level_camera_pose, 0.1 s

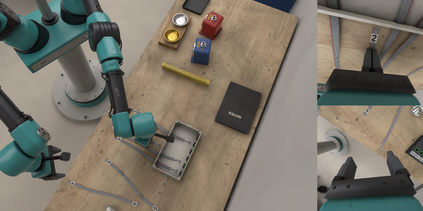R -357 972 188, 29 95 10, 28 1 -96, 80. L -50 1132 322, 2 100 0, -45 0 -89, 2. Camera 1144, 0 92 39, 100 0 0
R411743297529595510528501404080 L487783330502600500455500411002

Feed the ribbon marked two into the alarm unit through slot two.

L489782330505600498455501411005
